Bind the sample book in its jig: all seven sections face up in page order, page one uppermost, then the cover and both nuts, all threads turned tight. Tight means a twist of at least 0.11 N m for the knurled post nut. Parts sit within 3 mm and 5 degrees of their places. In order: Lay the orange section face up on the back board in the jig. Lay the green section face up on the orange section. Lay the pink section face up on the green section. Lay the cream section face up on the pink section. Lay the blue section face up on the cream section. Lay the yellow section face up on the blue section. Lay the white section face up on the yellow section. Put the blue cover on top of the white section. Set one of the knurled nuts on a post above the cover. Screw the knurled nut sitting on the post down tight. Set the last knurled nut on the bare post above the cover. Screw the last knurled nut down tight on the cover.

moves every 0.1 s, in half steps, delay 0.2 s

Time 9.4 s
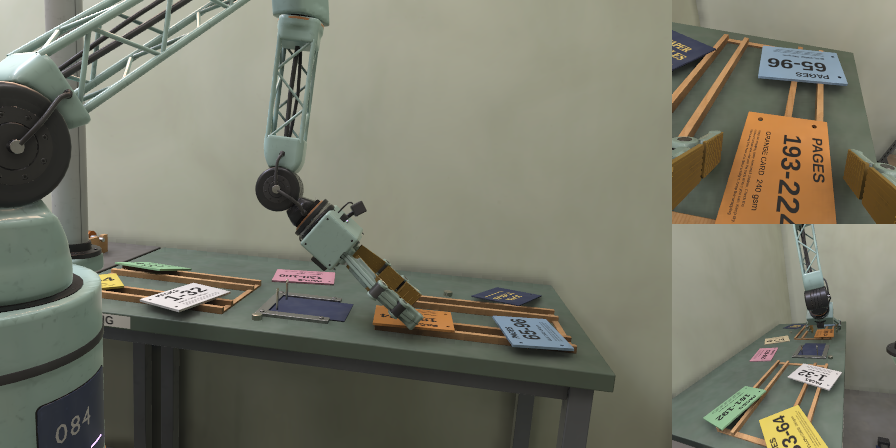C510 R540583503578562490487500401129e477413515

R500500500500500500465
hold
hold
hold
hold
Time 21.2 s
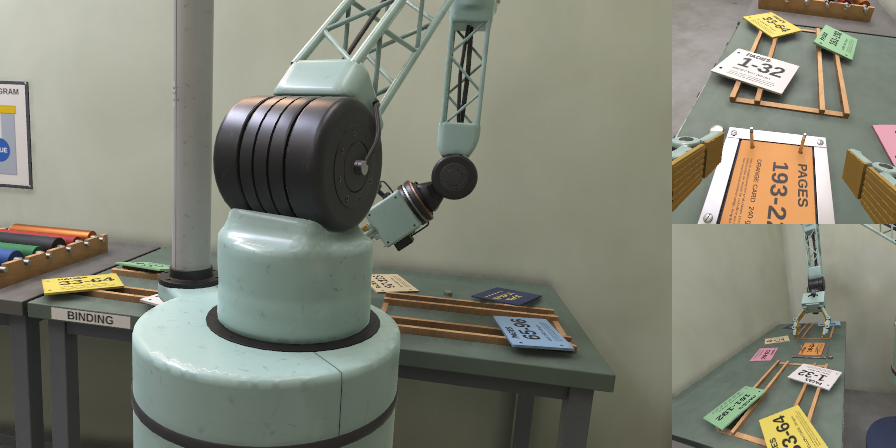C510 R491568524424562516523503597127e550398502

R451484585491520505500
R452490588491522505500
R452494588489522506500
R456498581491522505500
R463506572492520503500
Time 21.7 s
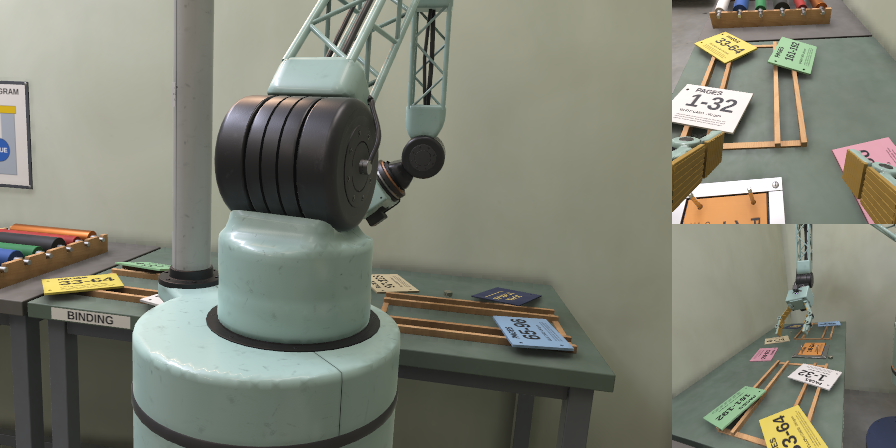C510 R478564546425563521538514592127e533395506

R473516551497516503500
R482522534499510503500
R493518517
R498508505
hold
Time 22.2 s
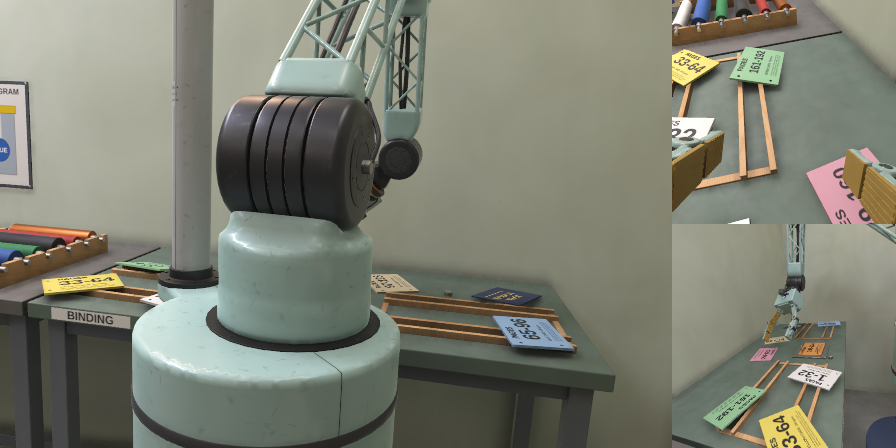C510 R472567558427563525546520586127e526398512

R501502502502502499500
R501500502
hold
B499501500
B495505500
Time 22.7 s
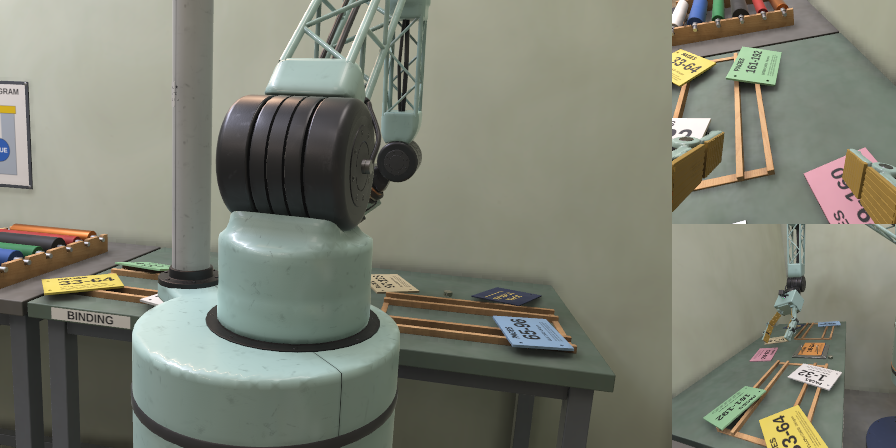C510 R472567558427563526547518586127e526398512

B488512500
B479520500
B470528500
B464535500
B458541499
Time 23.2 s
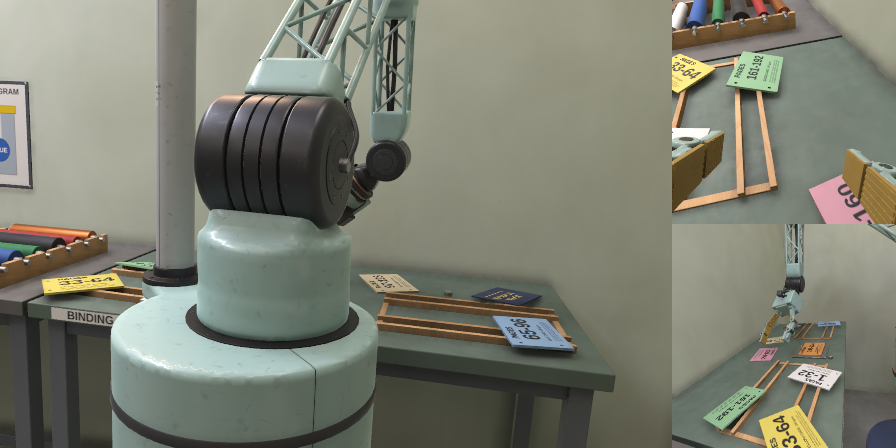C510 R461567560427563526547519586127e516399514

B454545499
B451547500
B450548500
R499500498 B452547500
B455544500
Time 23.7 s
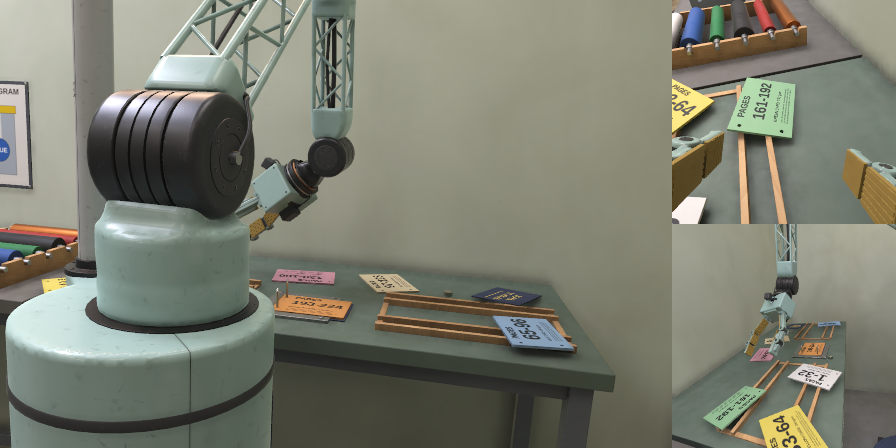C510 R429567566427563526547518586127e483399520

B460538500
B465533499
B473527500
B481519500
B489510500
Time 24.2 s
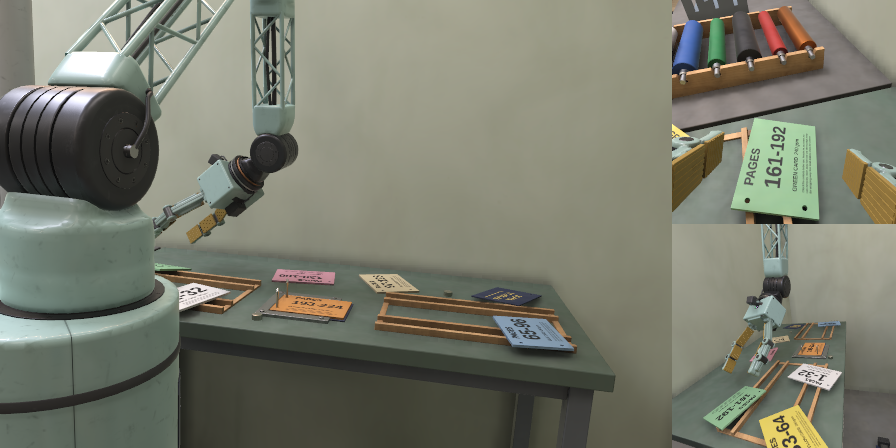C510 R401567571427563527547518586127e456398525

hold
hold
hold
hold
hold
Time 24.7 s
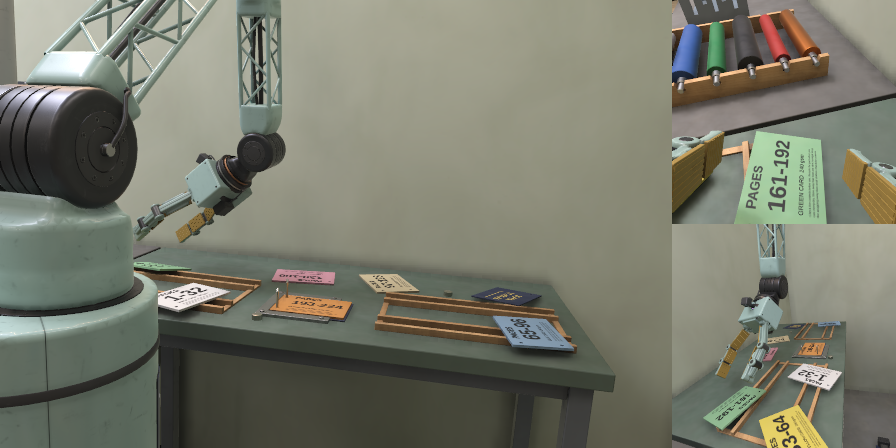C510 R398567572427563527547518586127e452398526

hold
R493522504500500500503
R486546507
R480562511
R482562508
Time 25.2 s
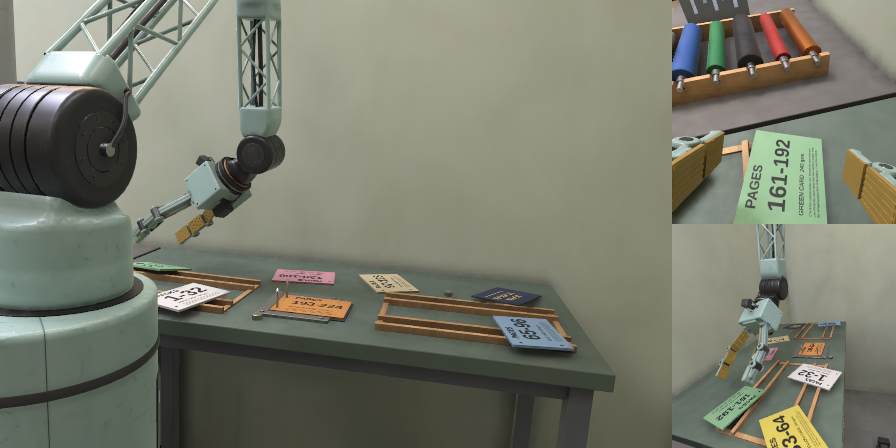C510 R396572573427563526547519586130e452402530

R488552502
R495538498
R499516496
hold
R500500500500500500500
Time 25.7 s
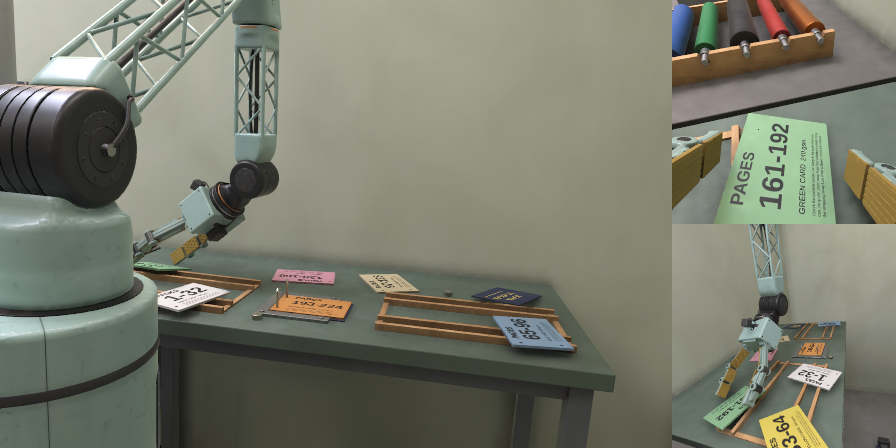C510 R394583573427562527547519586130e452413539

hold
hold
R499500498500500500464
hold
R500500500
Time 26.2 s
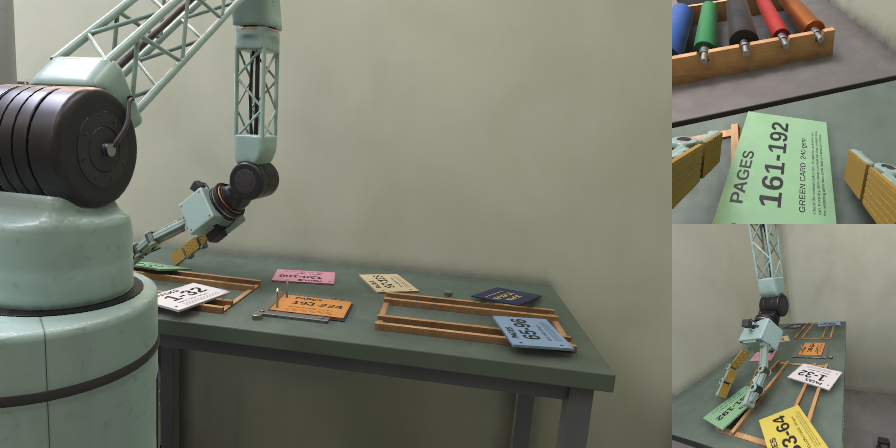C510 R394583573427562527547519586130e452413539

hold
hold
hold
R500496500
R500474500
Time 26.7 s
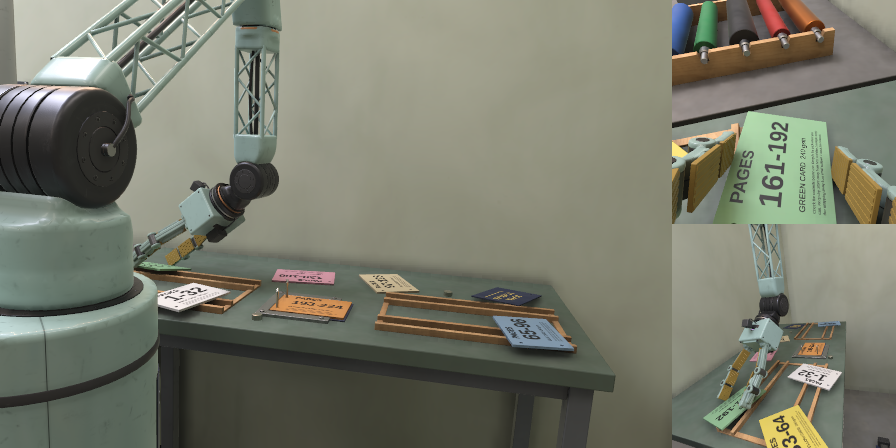C510 R394583573427562527547519586104e452413539

R501446502500502500500
R511416509499506498500
R524406519499514498500
R541426533500524500500
R554458547503534501500
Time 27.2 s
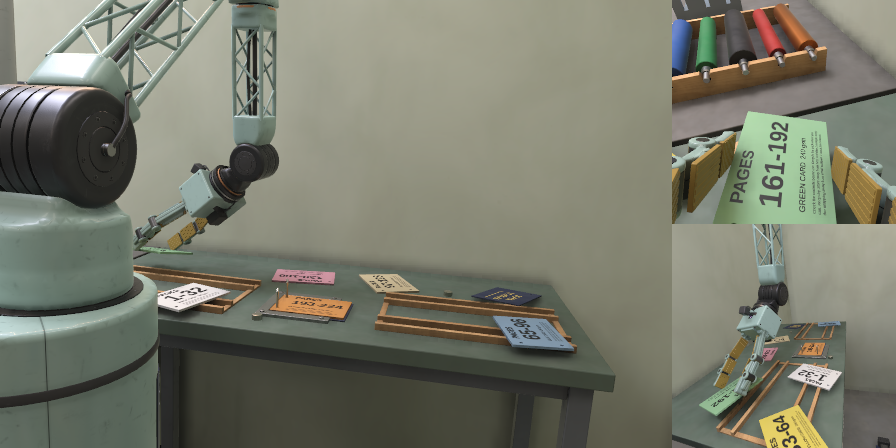C510 R396568575429564530552518584103e450399527

R562486551504540501500
R563498548504542499500
R561504543502542495500
R560504541502542495500
R560502532502542495500
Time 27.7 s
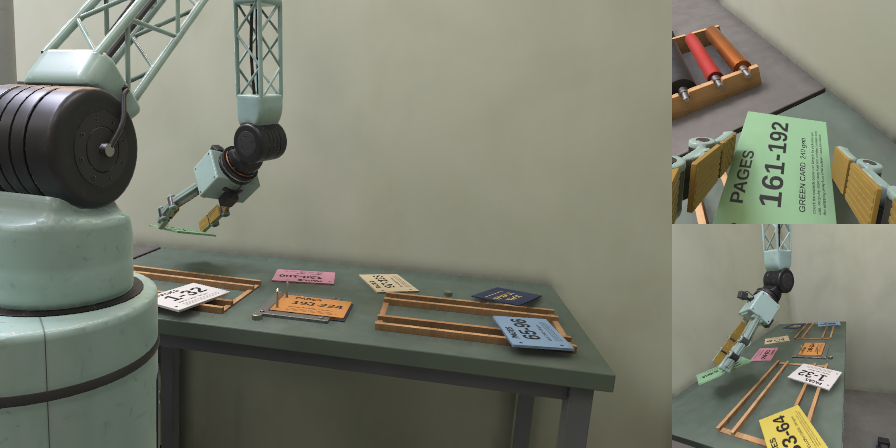C510 R411563587443563552576517563103e452393521

R559504531502544495500
R557504525501542496500
R558504520500542494500
R556504515500542494500
R554504509500544494500
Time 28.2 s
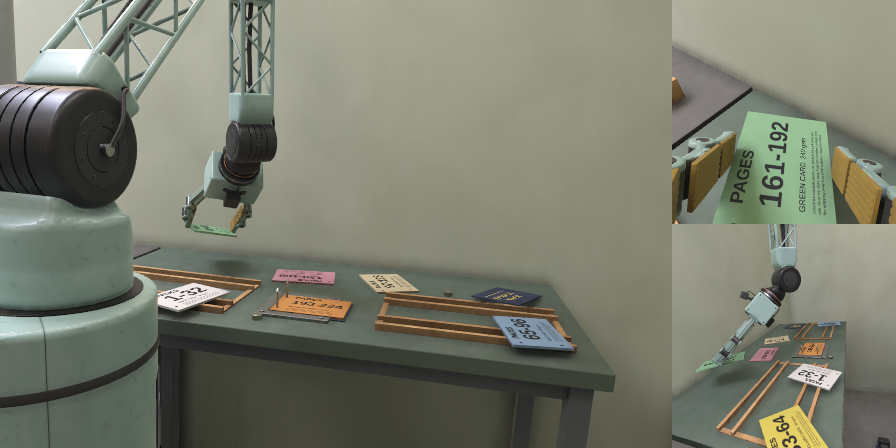C510 R426563595466564569594515532103e450392520

R554504505500544494500
R554502498500544494500
R554502496500544494500
R552504491500542494500
R550504487500542494500
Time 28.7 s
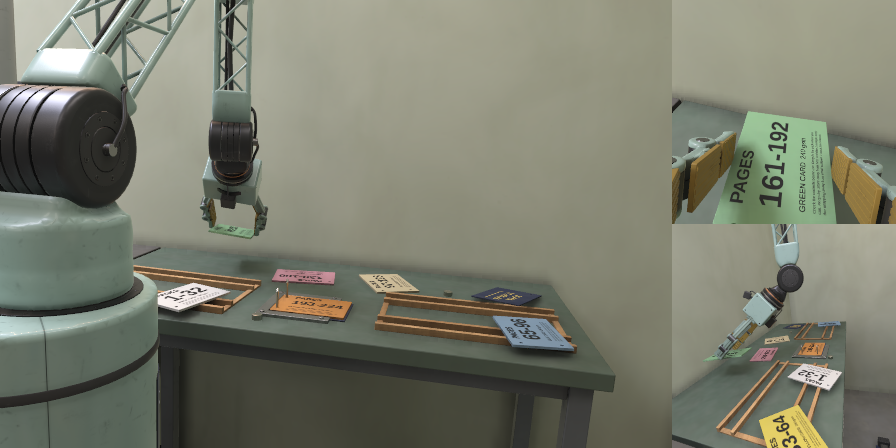C510 R440563596495564577599512496103e442391522

R549504481500544494500
R549502475500544494500
R547504471499544492500
R548504467497544492500
R545504464498544494500
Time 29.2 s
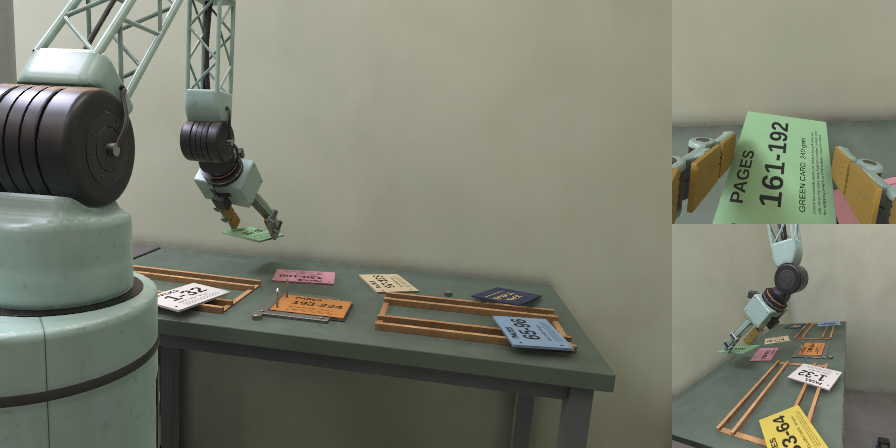C510 R453564591524564573592510462103e432392524

R545502457498544494500
R545502453497544492500
R543504447497544492500
R541504441498544494500
R540504438496544495500
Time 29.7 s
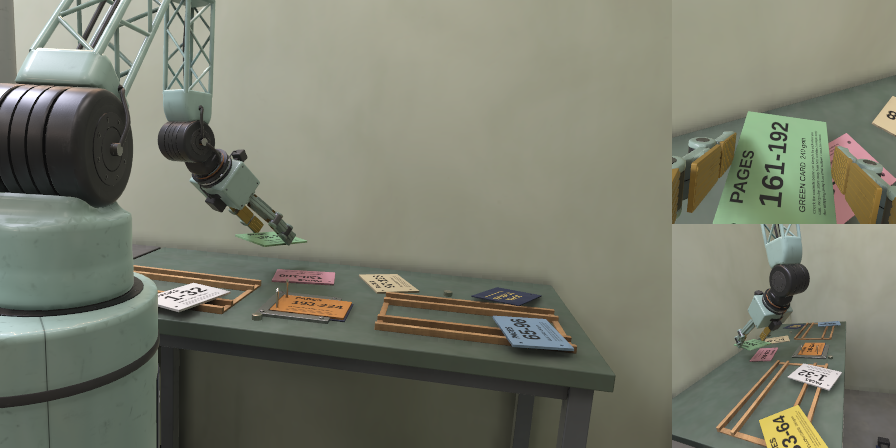C510 R464564579550563559572507431103e422393526

R541502433496544495500
R537502430496544495500
R537504424496544495500
R535504418496544495500
R536504414494542496500
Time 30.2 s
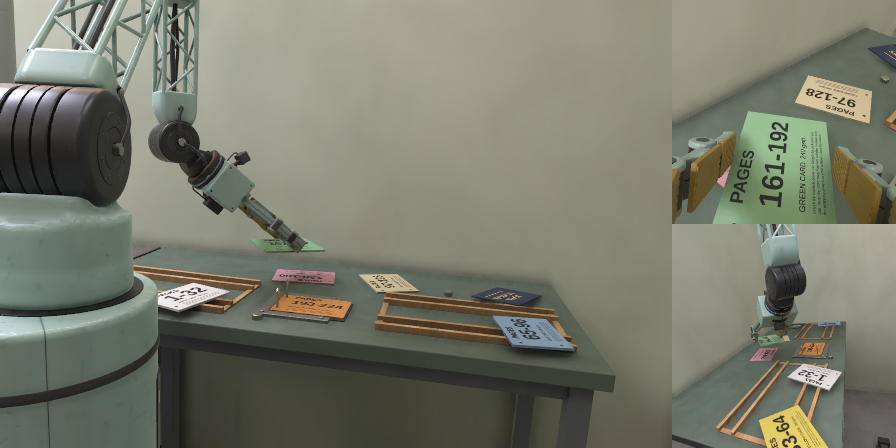C510 R474564562569563536543505410103e416394527

R535504410494542496500
R535504405494544496500
R534504402494544496500
R531504400494542496500
R529508406495540498500
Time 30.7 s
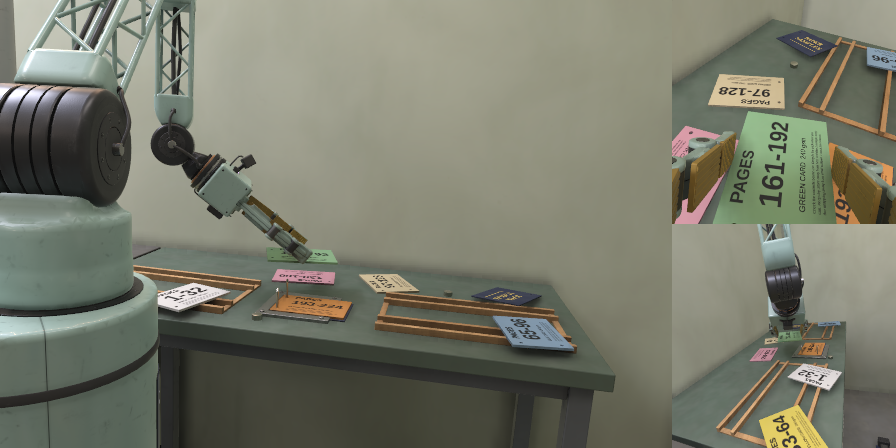C510 R484565539579561508508502400103e417395528

R526514415495534498500
R518522437495526498500
R510526461497516497500
R504518482497510499500
hold
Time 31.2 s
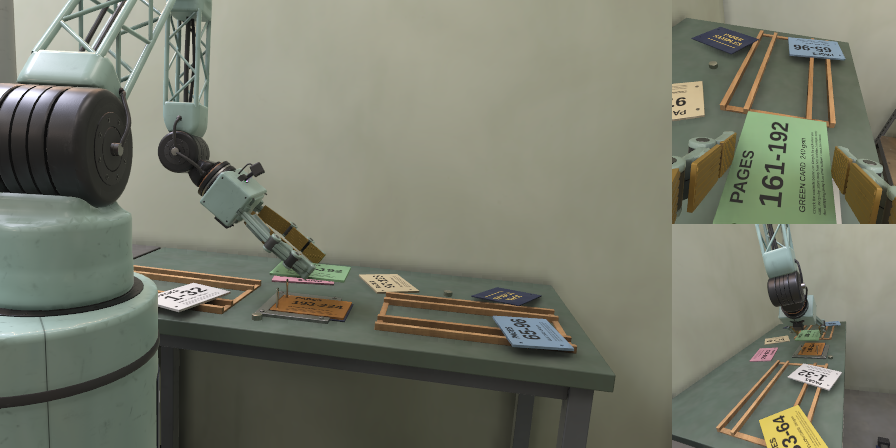C510 R489569521579560487483500401103e422400533

hold
hold
R502512499
R502524499
R503526501
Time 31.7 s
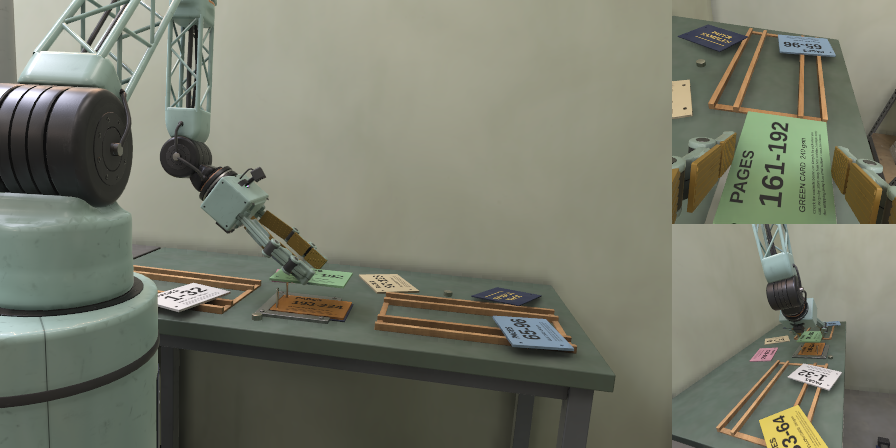C510 R490570520579560485481500402103e423402534

R500518500
R500512500500498500500
R500512500
R500510500
R500510500
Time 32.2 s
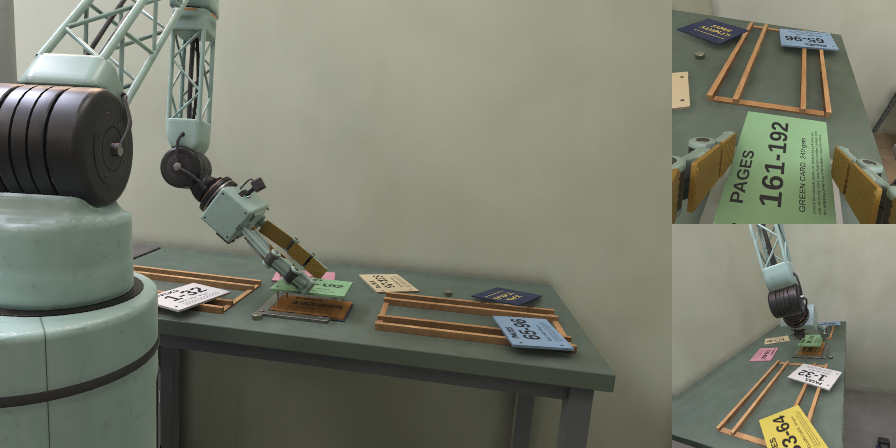C510 R490575520579559485482500402103e423407539

hold
hold
hold
R498510501
R498522501
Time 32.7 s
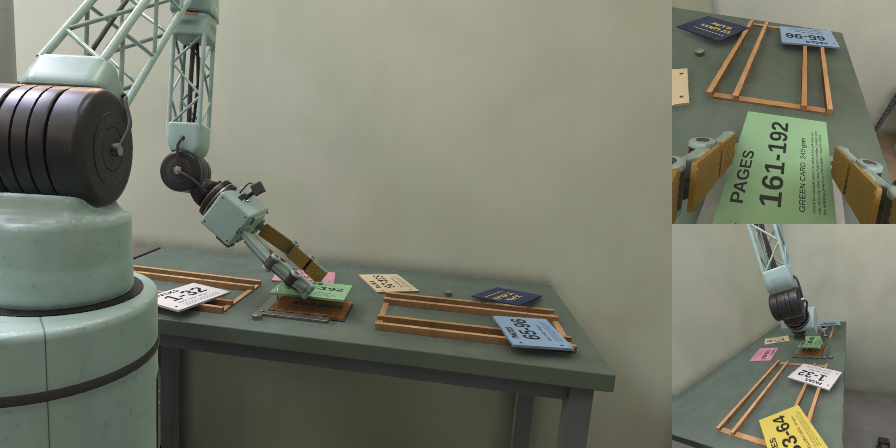C510 R490577520579559485482500402103e423409540

R500528500
R500526500
R500524500499500503500
R500520500
R500510500
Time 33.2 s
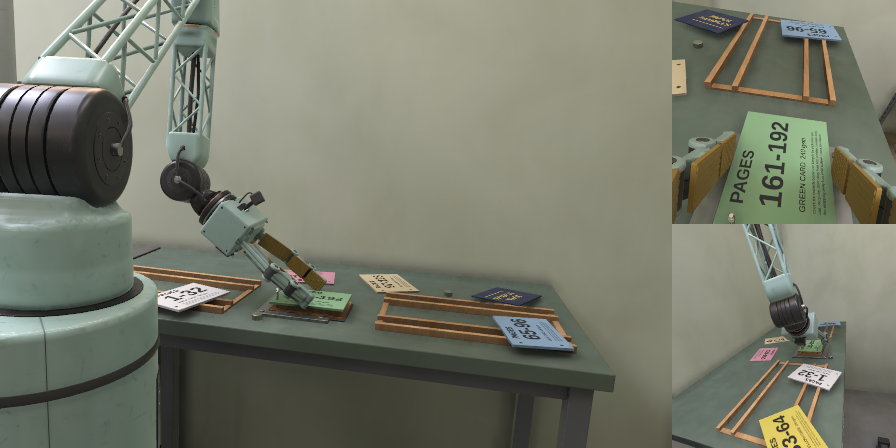C510 R490583520579559485482499402103e423415545

hold
hold
hold
R500502500500500500523
hold
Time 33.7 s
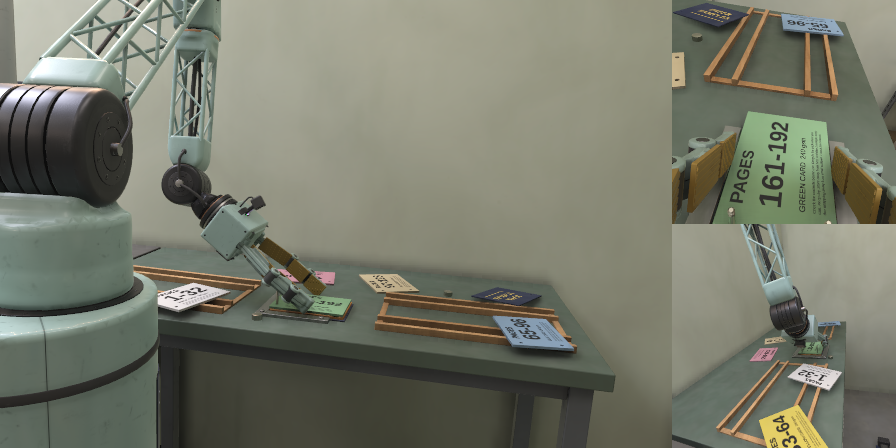C510 R490584520579560485482499402103e424416546

R500500500
hold
hold
hold
R500476500
R499450503
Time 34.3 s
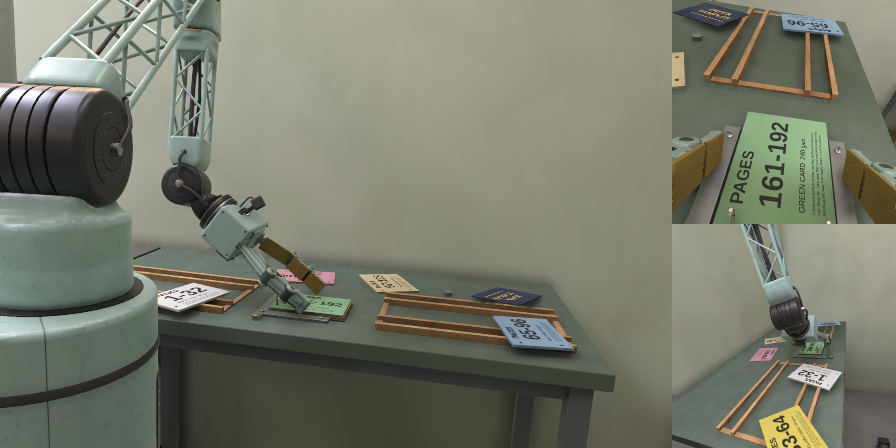C510 R490584520579560485482499402127e424416546

R497424516
R494420538500498500500
R489436567500496500500
R484462590502494499500
R481486606501492497500
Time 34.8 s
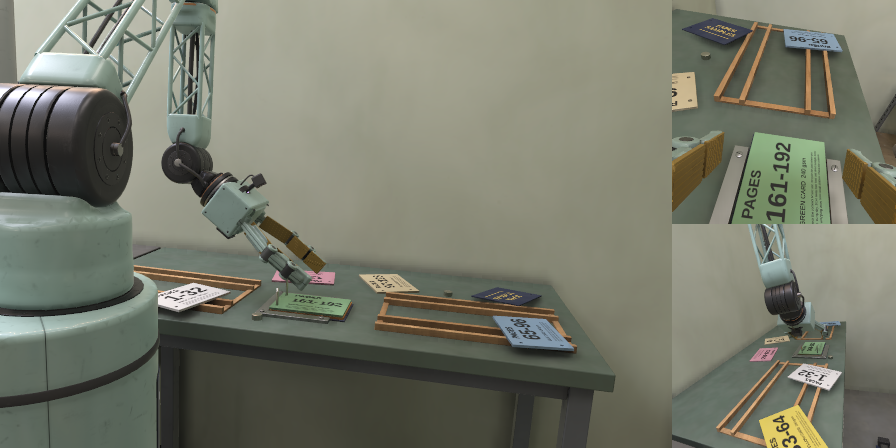C510 R489569525578560486483499401127e422399532

R482496608501490497500
R481500610502490499500
R483502610502490499500
R481500610503488501500
R482504608503488501500
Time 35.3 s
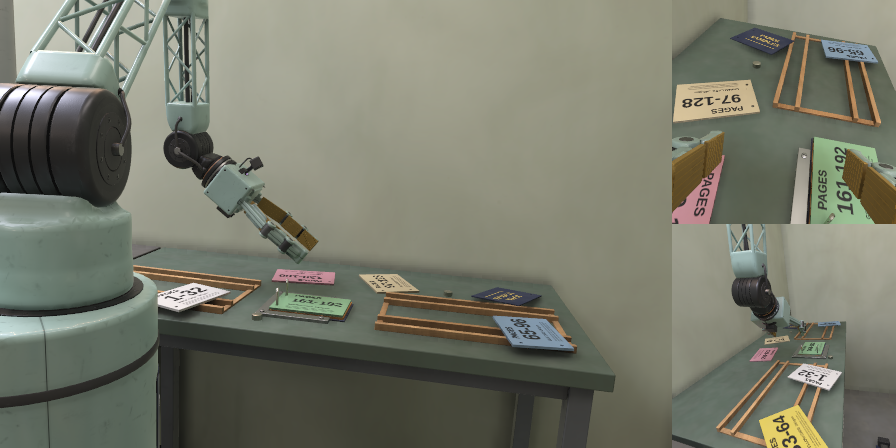C510 R484566552579561490489499401127e417400533

R484506594504488501500
R486514583
R490520556504492499500
R495524534
R499518515
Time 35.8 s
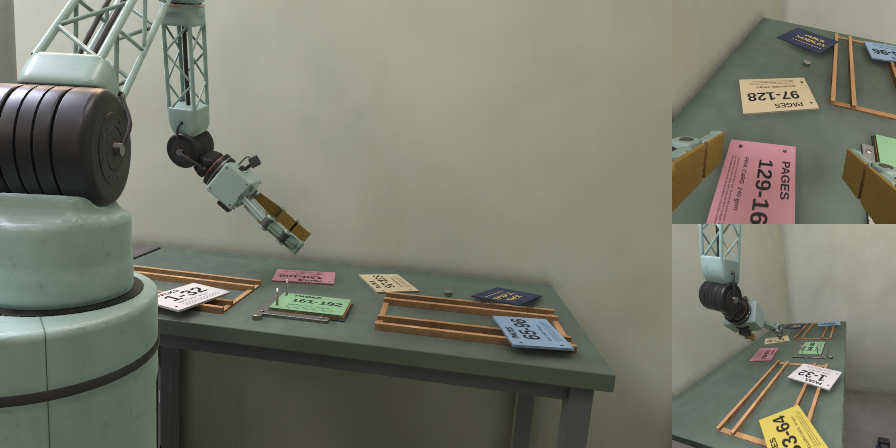C510 R479568576579561495495499400127e413406538

R502506506503496501500
hold
hold
R506524500500498500503
R513546500
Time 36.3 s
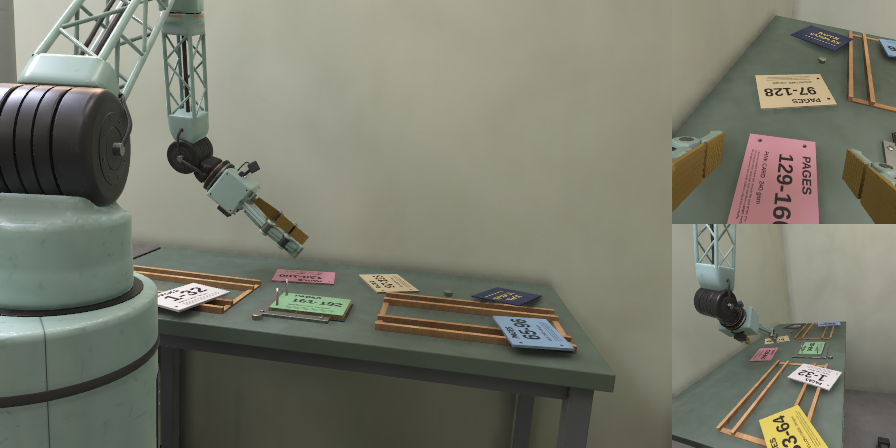C510 R479570579579561498497500400127e413408540

R517562500
R515560499
R510550499
R504538501
R500518500
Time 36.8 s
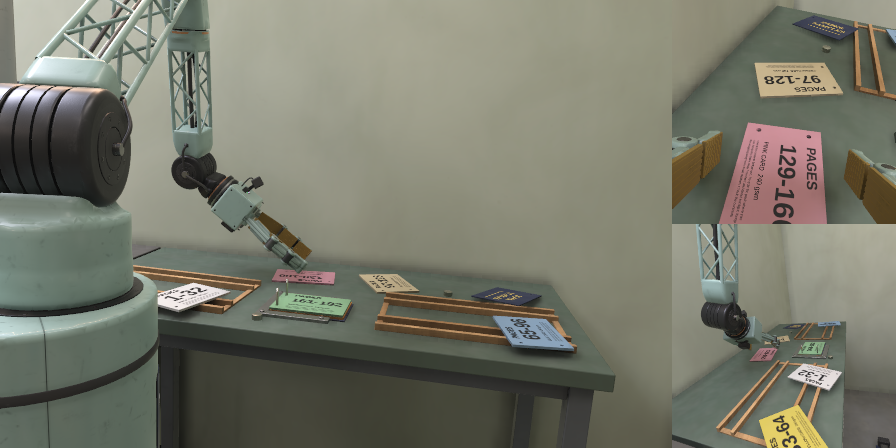C510 R482583579579561498498500400130e416419548

hold
hold
hold
R500500500501500502464
hold
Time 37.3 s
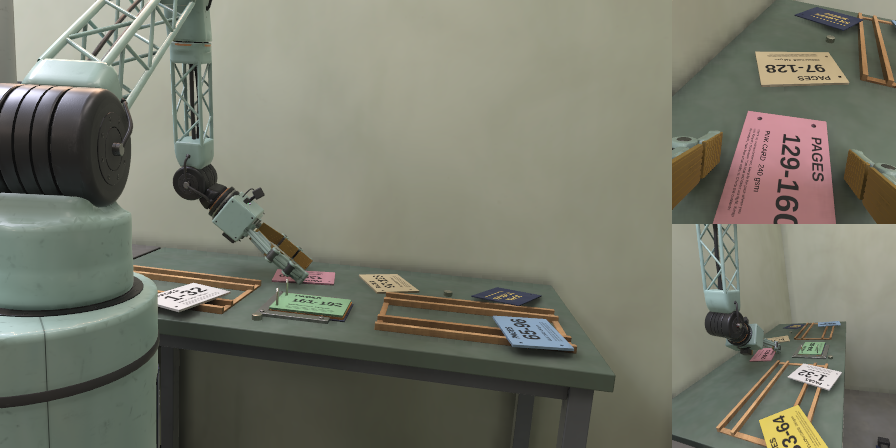C510 R483586579579561498498500400130e416421549

hold
hold
hold
hold
hold
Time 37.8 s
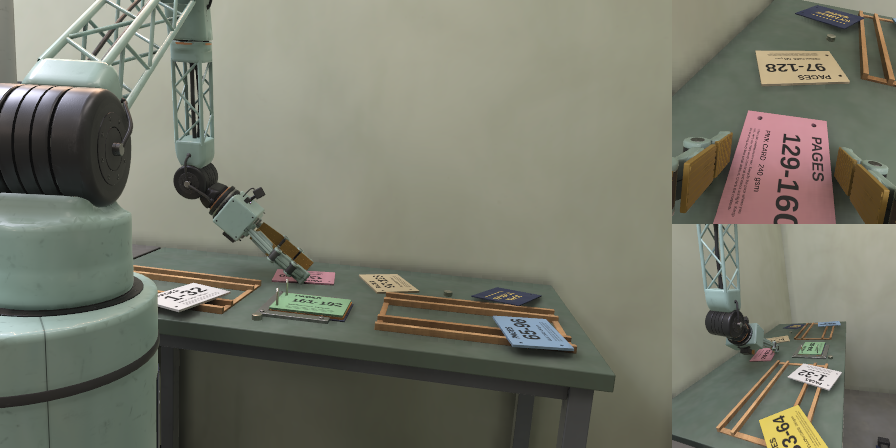C510 R483586579579561499498500400104e416421549

hold
R500496500
R500474500
R502448499500498500500
R509420501500492500500
R517408507500486500500
